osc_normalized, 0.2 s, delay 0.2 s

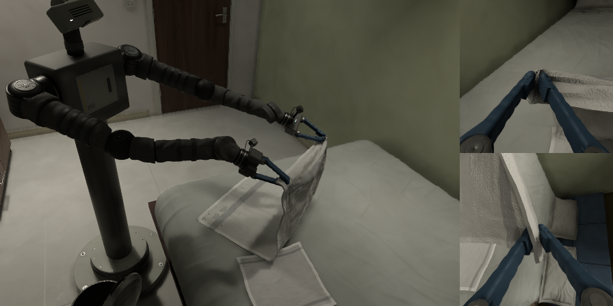R 883 70 998, 87 27 -41, 42 3 91, 2. L 911 469 978, 91 24 -34, 7 -90 -44, 4. Camera 1096 -800 1717, -37 73 -57, 88 47 4

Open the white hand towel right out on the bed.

[0.000, 0.000, 0.000, 0.000, 0.000, 0.000, 1.00, 0.000, 0.000, 0.000, 0.000, 0.000, 0.000, 1.00]
